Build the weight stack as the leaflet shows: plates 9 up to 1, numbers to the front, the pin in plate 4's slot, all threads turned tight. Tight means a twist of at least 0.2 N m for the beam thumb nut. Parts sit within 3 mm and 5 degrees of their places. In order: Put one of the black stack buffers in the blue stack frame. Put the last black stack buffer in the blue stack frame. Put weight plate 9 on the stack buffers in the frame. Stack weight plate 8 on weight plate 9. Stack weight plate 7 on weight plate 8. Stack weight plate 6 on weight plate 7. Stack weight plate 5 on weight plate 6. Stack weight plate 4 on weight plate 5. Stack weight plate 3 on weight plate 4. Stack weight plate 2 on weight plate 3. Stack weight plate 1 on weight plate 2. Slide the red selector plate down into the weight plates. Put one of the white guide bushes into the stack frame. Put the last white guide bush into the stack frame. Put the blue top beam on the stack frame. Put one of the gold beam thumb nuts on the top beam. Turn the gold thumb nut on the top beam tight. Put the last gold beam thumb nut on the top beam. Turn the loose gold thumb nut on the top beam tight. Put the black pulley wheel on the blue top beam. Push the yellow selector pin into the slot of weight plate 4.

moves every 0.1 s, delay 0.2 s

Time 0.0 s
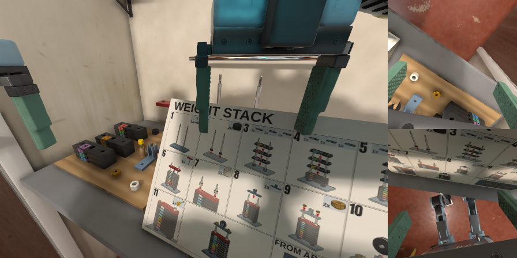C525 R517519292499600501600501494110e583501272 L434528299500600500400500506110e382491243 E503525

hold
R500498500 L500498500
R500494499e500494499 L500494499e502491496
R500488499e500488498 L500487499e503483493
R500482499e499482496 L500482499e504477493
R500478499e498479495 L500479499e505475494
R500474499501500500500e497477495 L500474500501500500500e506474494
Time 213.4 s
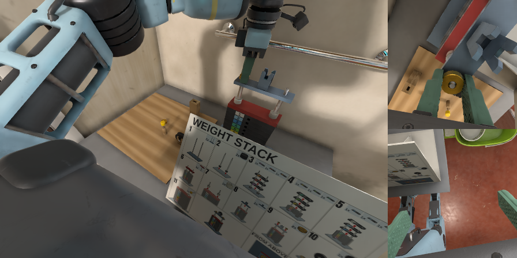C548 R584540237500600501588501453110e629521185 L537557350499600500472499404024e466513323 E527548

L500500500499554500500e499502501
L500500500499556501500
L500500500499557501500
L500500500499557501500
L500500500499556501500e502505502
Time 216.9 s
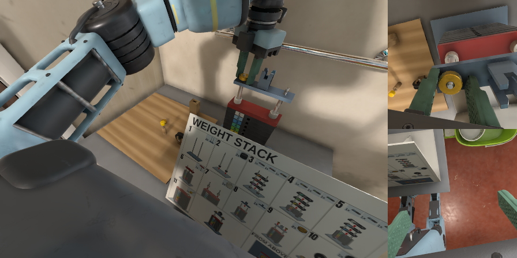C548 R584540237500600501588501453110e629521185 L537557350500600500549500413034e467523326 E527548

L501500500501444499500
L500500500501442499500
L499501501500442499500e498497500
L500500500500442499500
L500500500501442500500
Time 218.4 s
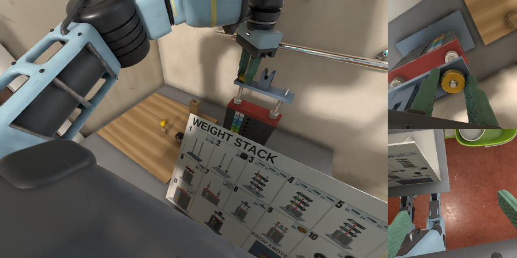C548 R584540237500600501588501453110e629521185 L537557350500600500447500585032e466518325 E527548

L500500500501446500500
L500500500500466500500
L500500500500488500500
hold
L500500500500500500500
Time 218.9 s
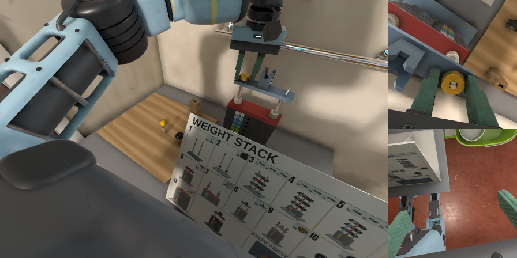C548 R584539237500600501588501453110e629521185 L537557350500600500404500527032e466517325 E527548

L500500500
L500500500500500500468
hold
hold
hold
L501500500500504500500
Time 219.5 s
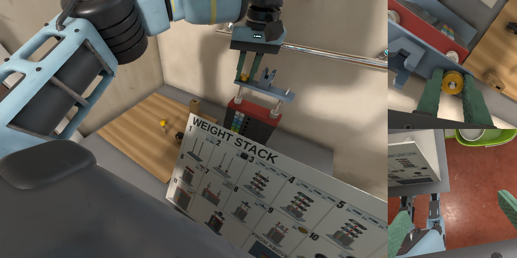C548 R584539237500600501588501453110e629521185 L537557350499600500404499527024e466517325 E527548

L501500500500524500500e500500500
L501500500500545500500
L501500500499554500500e500503501
L501500500499556501500
L501500500499557501500e500503500
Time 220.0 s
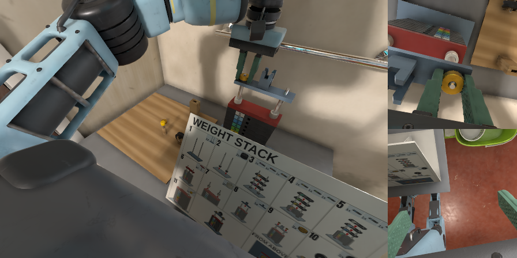C548 R584540237500600501588501453110e629521185 L537557350500600500431500573024e466518325 E527548

L501500500499557501500
L501500500499557501500
L501500499499556501500e502502500
L501500499499556501500
L501500499499557501500
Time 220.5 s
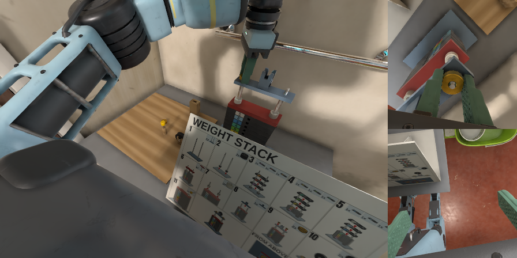C548 R584540237500600501588501453110e629521185 L537557350500600500529500596024e466520326 E527548

L501500499499557501500e502502500
L501500499499557501500
L501500499499557501500
L501500499498557501500e502501500
L501500499498557501500
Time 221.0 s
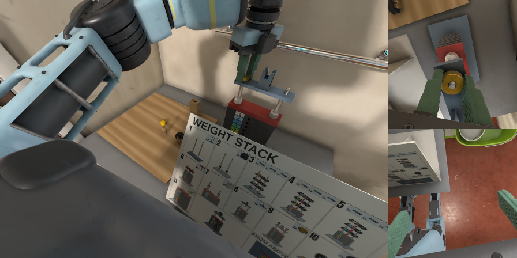C548 R584539237500600501588501453110e629521185 L537557350500600501597500522024e466521326 E527548

L501500499499553501500
L501500499500533501500
L501500499500513501500
hold
hold
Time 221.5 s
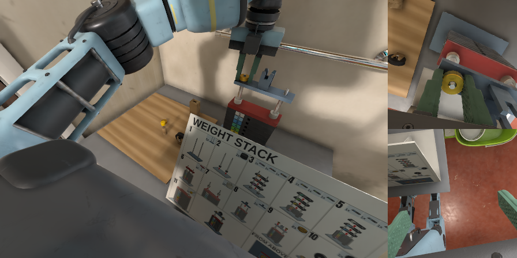C548 R584540237500600501588501453110e629521185 L537557350500600500589500454024e467523326 E527548

L501500499500502501518
hold
hold
hold
L499497500500500500500
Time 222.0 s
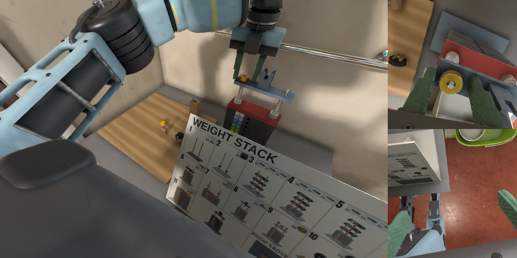C548 R584540237500600501588501453110e629521185 L537557350499600500588501453042e467522326 E527548

L499481499
L497466501500499500500e504479491
L482473506500495500500e487478497
L463490512500488500500e464487507
L450502518500477499500
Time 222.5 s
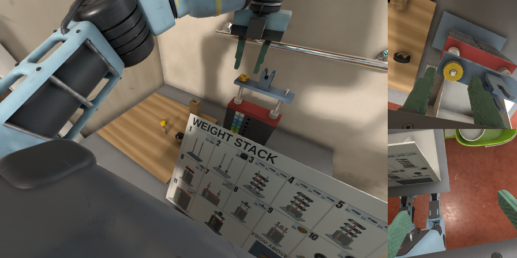C548 R584540237500600501588501453110e629521185 L531547352499600500591501458042e466516325 E527548

L446507519500468499500
L449515518500464500500
L455521515500462500500e455510506
L461527513500462500500e461511504
L464529512500462500500e464513502
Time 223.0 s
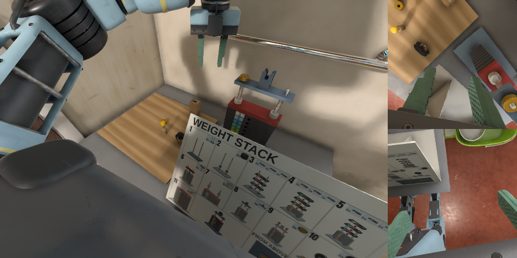C548 R584540237500600501588501453110e629521185 L508553360500600500599500511042e440518330 E527548

L467531511500461500500e468514501
L469533511500461500500e471515500
L471534510500462500500e472515499
L472535510500462500500
L472535510500462500500
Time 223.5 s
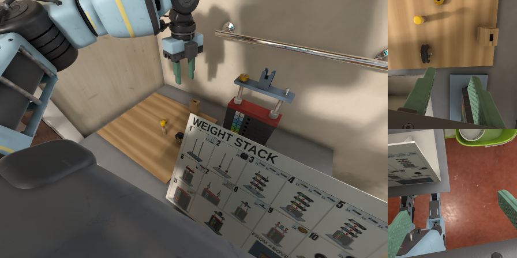C548 R584540237500600501588501453110e629521185 L490570367500600500567500574042e423526331 E527548

L471538510500462500500
L470540510500462499500
L470543510500462499500
L470548510500464500500
L473549509500468500500
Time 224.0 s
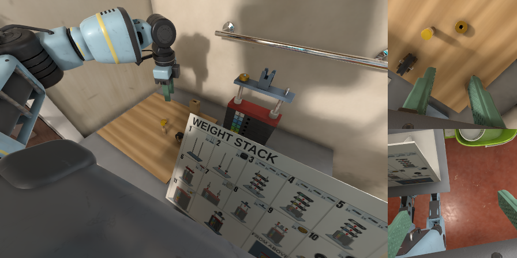C548 R584540237500600501588501453110e629521185 L474591372500600500501500600042e410536329 E527548

L481543507500479500500
L490533504501491500500
L496519502501497500500
hold
L500500500
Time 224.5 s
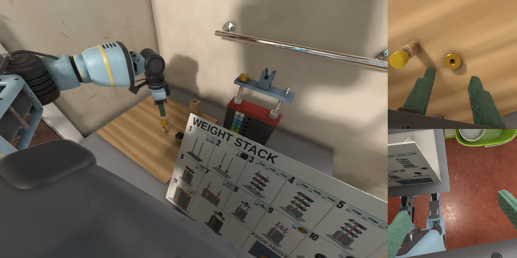C548 R584540237500600501588501453110e629521185 L465611375500600500468500595042e405545328 E527548

hold
L500502500
L500515500e502502501
L500529499e503507501
L500533499
L500530500
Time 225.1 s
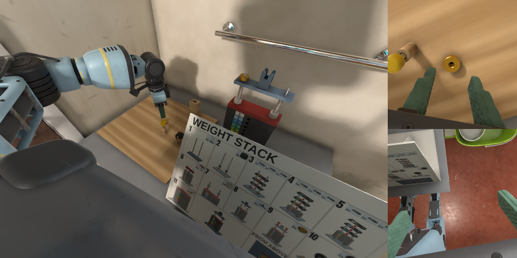C548 R584540237500600501588501453110e629521185 L465616375500600500468500595042e406546328 E527548

L500518500
L500506500
hold
hold
L500500500500500500460
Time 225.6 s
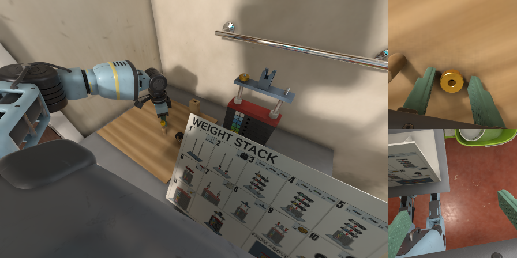C548 R584540237500600501588501453110e629521185 L465626375500600500468500595042e407550329 E527548

L500500500500500500460
L500500500500500500463
hold
L500492500
L500478500
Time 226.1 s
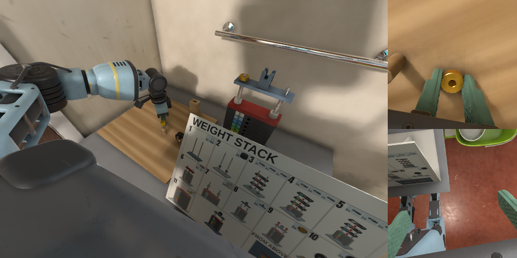C548 R584540237500600501588501453110e629521185 L465626375500600500468500595026e407550329 E527548

L503465499500499500500
L508458497500497500500e499482500
L514454493499491500500e504481502
L522450490499484500500e509480503
L528448488500479500500e515479505
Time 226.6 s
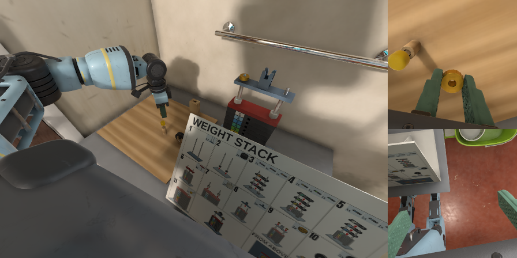C548 R584540237500600501588501453110e629521185 L468608374500600500462500592026e407542328 E527548

L532448487500476501500e519479505
L533451486500473501500e523477505
L535450486500471500500
L534452486500470500500
L534452486500468500500
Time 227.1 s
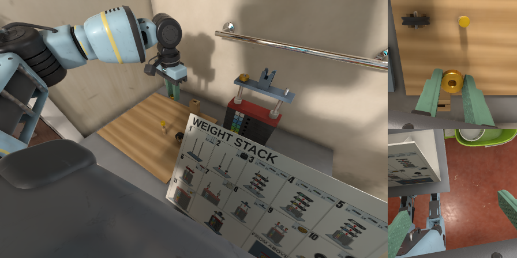C548 R584540237500600501588501453110e629521185 L485580367500600500424500566026e417531331 E527548

L535452485501467500500
L535452485501467500500e532471496
L536452485500467499500e534469493
L537454485500467499500
L540458483501467500500
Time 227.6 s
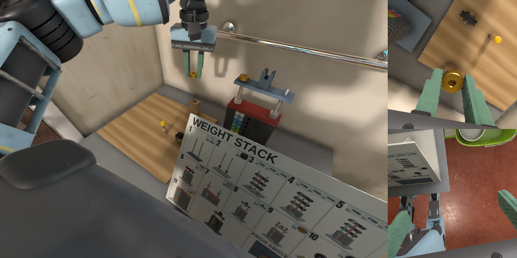C548 R584540237500600501588501453110e629521185 L506551357500600500400500504026e435516330 E527548

L544462482501468500500
L548468480501469500500
L551476478501470499500e553482479
L554486478501471499500e554488476
L555497478501474499500e555497475
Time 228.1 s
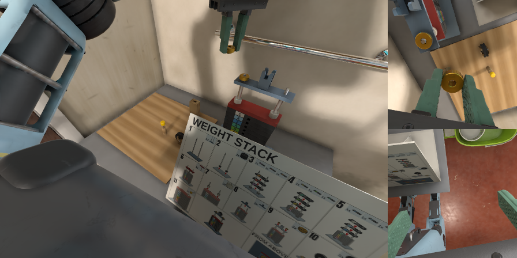C548 R584540237500600501588501453110e629521185 L531534346500600500415500448026e461504321 E527548

L552513479500477500500e549508477
L544530482500479500500e537515485
L531537488501485499500
L515536494
L505525498500499499500
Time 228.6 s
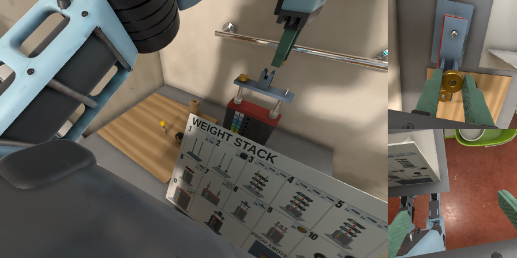C548 R584540237500600501588501453110e629521185 L553544337499600500438499421026e483508311 E527548

L501511500
L500502500
hold
hold
L507500494500493500500
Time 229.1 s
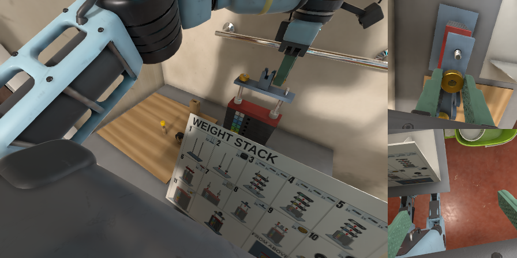C548 R584540237500600501588501453110e629521185 L555551336500600500439500421026e483511313 E527548

L514501489500486500500
L514501489500483501500
L509501493500484500500
L504504497500491500500
L501506499500497500500
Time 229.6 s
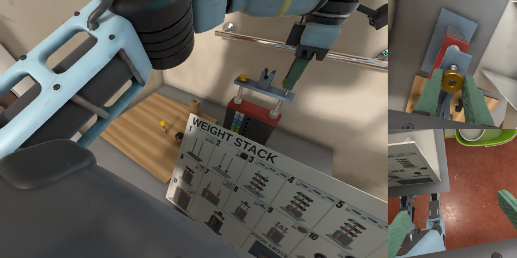C548 R584540237500600501588501453110e629521185 L560551332499600500458499409026e488512310 E527548

L500505500
hold
hold
hold
L500502500500490500500
L500505500500479499500
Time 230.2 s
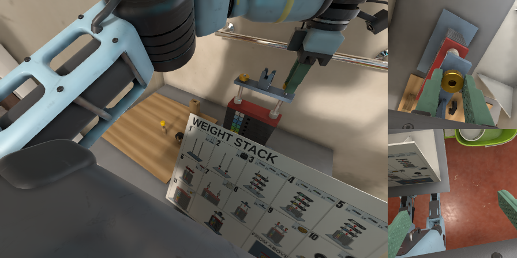C548 R584540237500600501588501453110e629521185 L560553332499600500461499408026e488513310 E527548

L500507501501475499500e496498502
L500507501501477500500e499498500
L500504500500486500500e500499500
hold
hold
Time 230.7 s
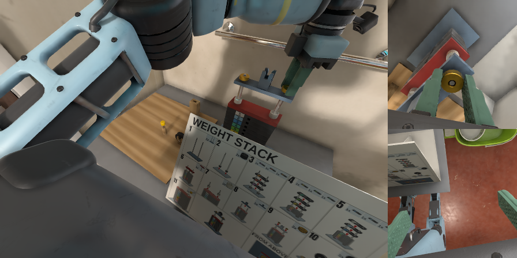C548 R584540237500600501588501453110e629521185 L560555332500600500495500400026e488512310 E527548

hold
L500503500500522501500
L500503500500545501500
L500503500499555501500
L500503500499557501500e501504502
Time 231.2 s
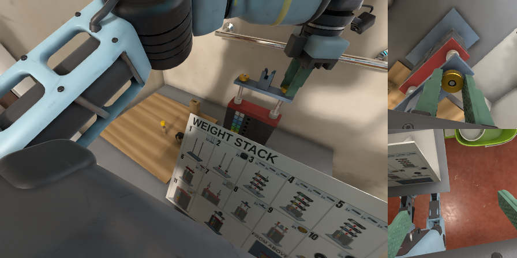C548 R584540237500600501588501453110e629521185 L560555332500600500475500403026e487513311 E527548

L500503500499557501500
L500503500499557501500
L500503500499557501500e500502501
L500503500499557502500
L500503500500556502500
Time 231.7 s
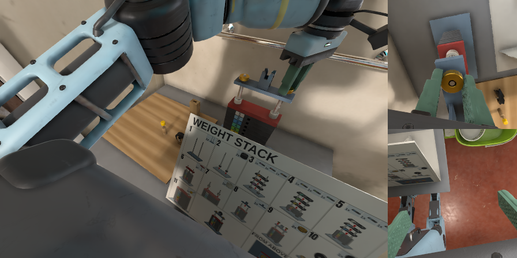C548 R584540237500600501588501453110e629521185 L560555332500600500404500472026e487515312 E527548

L500503500499557501500
L500503500499557502500
L500503500500556502500e501503500
L500503500500557501500
L501503500500557501500
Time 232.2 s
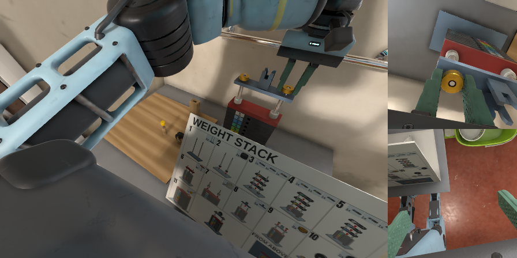C548 R584539237500600501588501453110e629521185 L560555332500600500434500575026e487516313 E527548

L501503500500557502500e503503499
L501503500500557502500
L501503500500557501500
L501503500499557501500e500503500
L501503500499556501500
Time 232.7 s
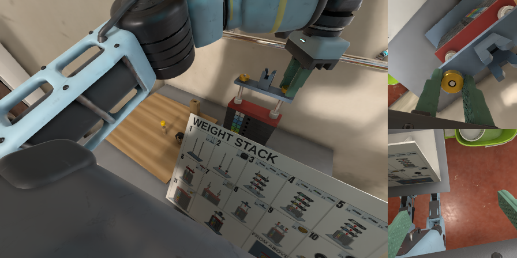C548 R584540237500600501588501453110e629521185 L560555333500600500531500595026e487518313 E527548

L501503499499556501500
L501503499499557501500
L501503499499557501500e502502500
L501503499500557501500
L501503499500557502500
